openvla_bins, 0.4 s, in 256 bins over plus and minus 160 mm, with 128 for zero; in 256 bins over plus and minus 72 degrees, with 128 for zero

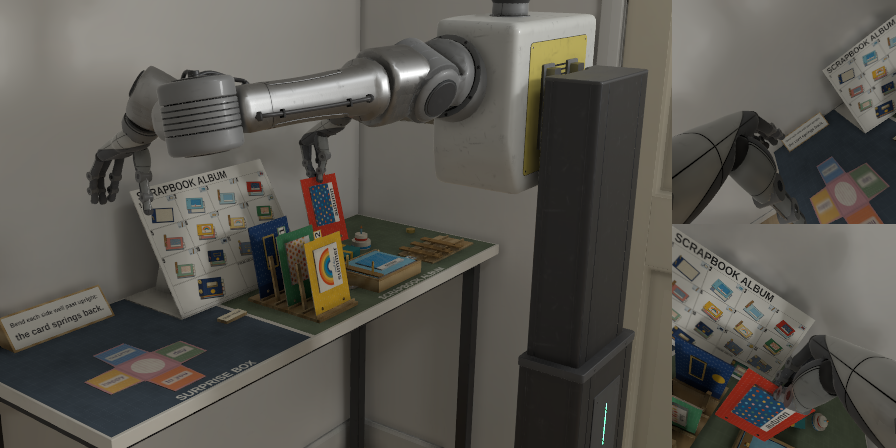R -44 -113 2142, 6 98 16, -74 -6 67, 0, tips 18 45 134, 27 56 136, 8 57 135, -11 47 60. L -372 -41 1615, -1 96 29, 78 18 -59, 104, tips 9 10 133, 25 -112 135, 6 -113 135, -11 -113 131. Base. Camera 766, 0 -96 -29

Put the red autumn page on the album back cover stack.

174 150 156 92 164 135 0 128 128 128 128 128 127 128 128 128 128 128 128 128 128 128 128 128 128 255 128 128 128 128 128 128 128 128 128 128 128 128 128 128 128
